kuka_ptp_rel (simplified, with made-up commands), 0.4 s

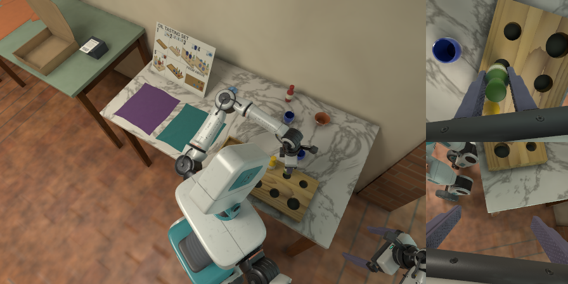R joints 139 69 -115 88 -49 104 -70, 399 -351 220, -4 42 -91, 100 9 0, 128. L joints 115 23 -99 99 -71 81 32, 444 35 109, 10 -9 -99, -67 -74 0, 37. Torso joints 224. Base. Camera -59 -218 1246, 22 43 -87, 83 -55 -6

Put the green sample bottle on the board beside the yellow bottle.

R: PTP_REL {A1 -0.05, A2 0.21, A3 -0.05, A4 0.21, A5 -0.10, A6 -0.12, A7 -0.05}
L: PTP_REL {A1 -1.59, A2 -1.18, A3 -2.01, A4 1.99, A5 -2.40, A6 -3.37, A7 0.86}
L: GRIP(0.0)
SET_torso({t1 1.4})
